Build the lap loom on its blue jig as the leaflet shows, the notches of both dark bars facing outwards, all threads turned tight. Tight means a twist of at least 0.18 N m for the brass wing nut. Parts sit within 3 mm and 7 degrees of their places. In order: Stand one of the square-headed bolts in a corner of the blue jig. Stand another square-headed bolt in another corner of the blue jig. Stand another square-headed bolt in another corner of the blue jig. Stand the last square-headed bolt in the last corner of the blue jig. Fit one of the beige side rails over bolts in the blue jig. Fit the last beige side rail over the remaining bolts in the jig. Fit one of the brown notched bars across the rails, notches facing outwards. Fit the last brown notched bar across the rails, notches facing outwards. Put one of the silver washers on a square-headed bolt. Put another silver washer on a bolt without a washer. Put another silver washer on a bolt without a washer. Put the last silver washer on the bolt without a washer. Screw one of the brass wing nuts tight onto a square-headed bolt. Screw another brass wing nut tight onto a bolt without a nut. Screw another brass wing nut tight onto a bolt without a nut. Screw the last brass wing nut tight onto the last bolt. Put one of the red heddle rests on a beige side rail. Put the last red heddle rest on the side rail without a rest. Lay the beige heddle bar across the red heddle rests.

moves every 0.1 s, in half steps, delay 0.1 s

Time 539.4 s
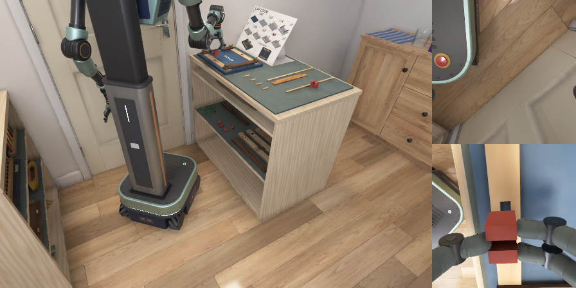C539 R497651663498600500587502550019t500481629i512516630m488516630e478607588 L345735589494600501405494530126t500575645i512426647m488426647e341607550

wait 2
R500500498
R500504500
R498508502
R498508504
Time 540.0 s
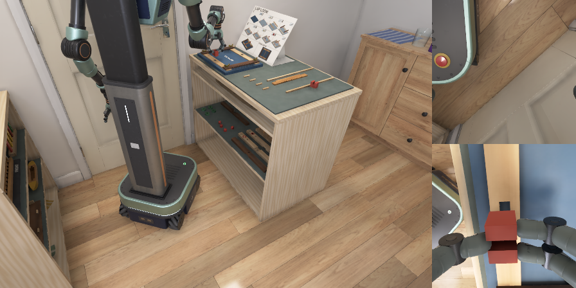C539 R498652663498600500587502550019t500481629i512516630m488516630e479607588 L345735589494600501405494530126t500575645i512426647m488426647e341607550

R496510502
R496510502
R496508502
R498508502
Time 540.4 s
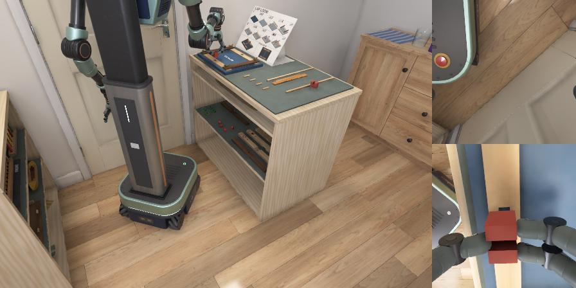C539 R497654664498600500587502550019t500481629i512516630m488516630e478606588 L345735589494600501405494530126t500575645i512426647m488426647e341607550

R498508502
R498510502
R498508504
R500506500
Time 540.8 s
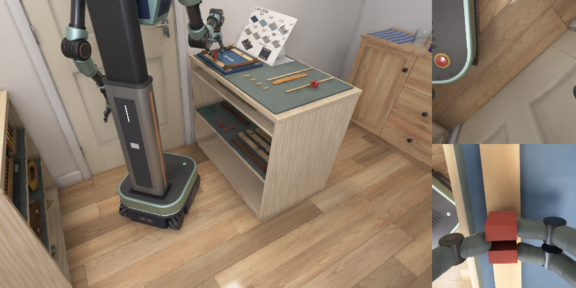C539 R497656665498600500587502550019t500481629i512516630m488516630e478606589 L345735589494600501405494530126t500575645i512426647m488426647e341607550

R500504498
R502504496
hold
R502500496
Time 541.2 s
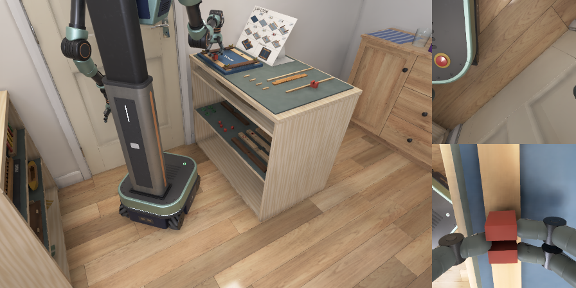C539 R497658665497600500587502550019t500481629i512516630m488516630e478606589 L345735589494600501405494530126t500575645i512426647m488426647e341607550

R500500496
R500502496
hold
R500502498
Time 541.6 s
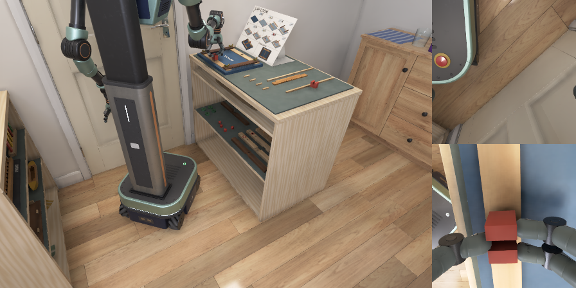C539 R497658665498600500587502550019t500481629i512516630m488516630e478606588 L345735589494600501405494530126t500575645i512426647m488426647e341607550

R500502498
R500504498
R500504498
R500504498
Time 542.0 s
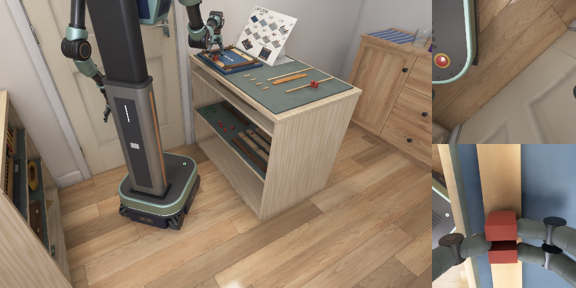C539 R497659665498600500587502550019t500481629i512516630m488516630e478606588 L345735589494600501405494530126t500575645i512426647m488426647e341607550

R500502498
R500502498
hold
hold
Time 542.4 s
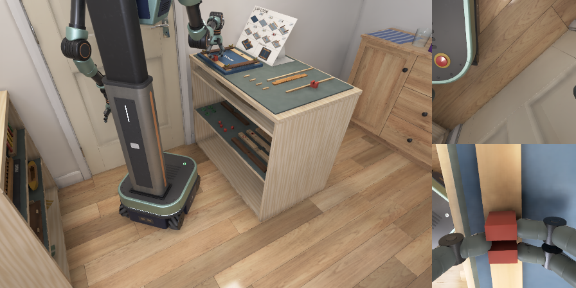C539 R497660665498600500587502550019t500481629i512516630m488517630e478606588 L345735589494600501405494530126t500575645i512426647m488426647e341607550

Rt500504499i500497499m500497499
Rt500500501i500499500m500499500
Rt500498500i500501500m500501500
R500500498t500497500i500503500m500503500
Rt500496500i500504500m500504500
Rt500497500
Rt500499500i500503500m500503500
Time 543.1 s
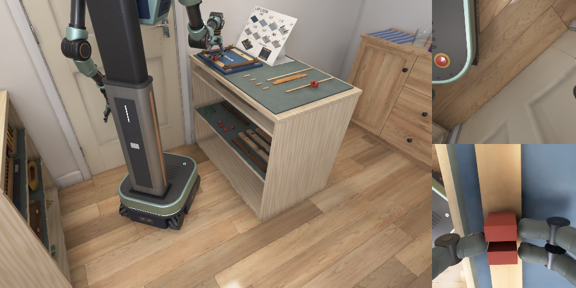C539 R497660665497600500587502550025t500477629i512520630m488520630e478606588 L345735589494600501405494530126t500575645i512426647m488426647e341607550

hold
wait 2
R500494498
R500484498
R500474498
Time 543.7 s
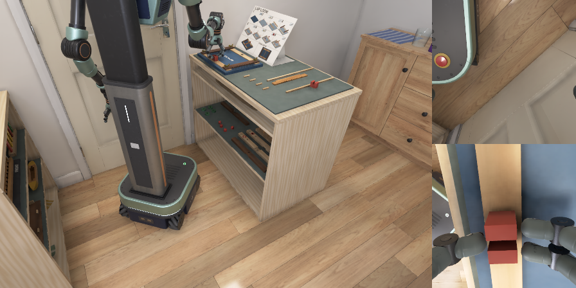C539 R497659665498600500587502550028t500477629i512522630m488522630e478606588 L345735589494600501405494530126t500575645i512426647m488426647e341607550

R500466498
R500464500
R500468500
R500480498
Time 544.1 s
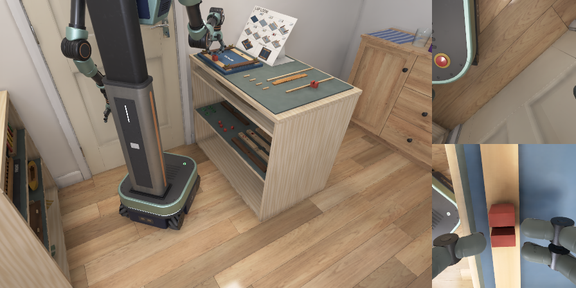C539 R497653665498600500587502550028t500477629i512522630m488522630e478606589 L345735589494600501405494530126t500575645i512426647m488426647e341607550

R500490498
hold
hold
R520498484t500497500i500503500m500503500
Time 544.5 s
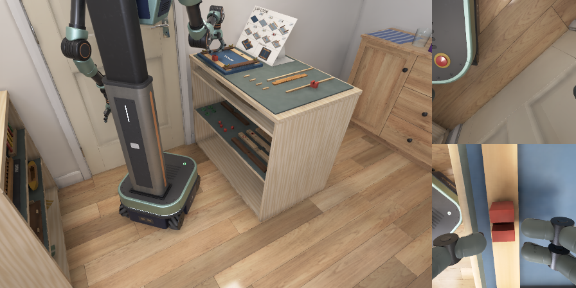C539 R497652665498600500587502550028t500477629i512522630m488522630e478606589 L345735589494600501405494530126t500575645i512426647m488426647e341607550

R545498467500498500500
R569500450500494498500
R580500443502492500500
R588500438500492500500
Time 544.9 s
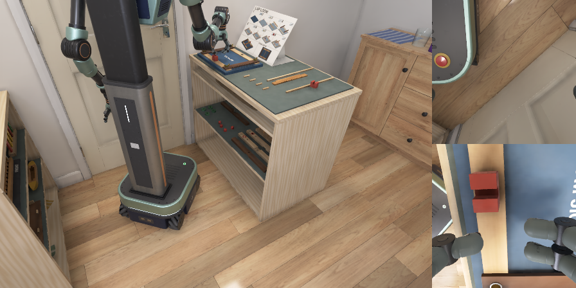C539 R507652658498600500586502552033t500474629i512524630m488525630e484607585 L345735589494600501405494530126t500575645i512426647m488426647e341607550

R590498436500494500500
R590498436500494498500
R586498438500492498500
R588500436500492500500
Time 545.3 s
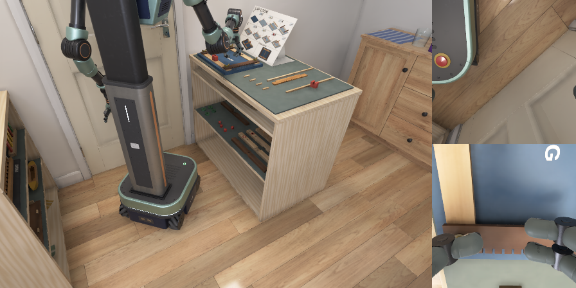C539 R525652645499600500583501556034t500474629i512525630m488525630e501607572 L345735589494600501405494530126t500575645i512426647m488426647e341607550

R588498436500494500500
R586498438500494500500
R586498438500492498500
R588500436500492498500
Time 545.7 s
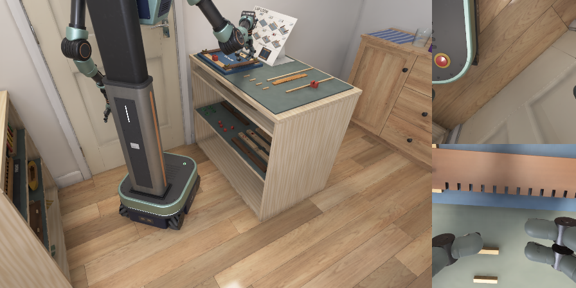C539 R543652633499600500580501560034t500474629i512525630m488525630e516601559 L345735589494600501405494530126t500575645i512426647m488426647e341607550

R588498436500494500500
R586498438502494500500
R586498438502492498500
R588500436500492498500
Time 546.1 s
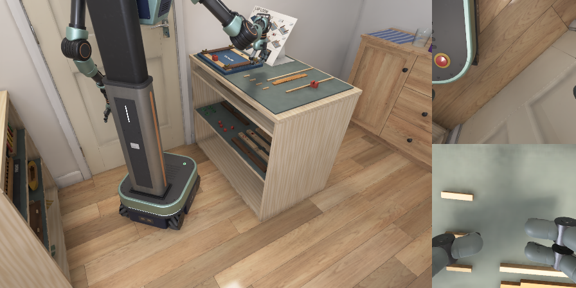C539 R561652620499600500577500564034t500474629i512525630m488525630e529590548 L345735589494600501405494530126t500575645i512426647m488426647e341607550

R586498438500494500500
R582498443500494500500
R577498446500494498500
R567498453500494498500
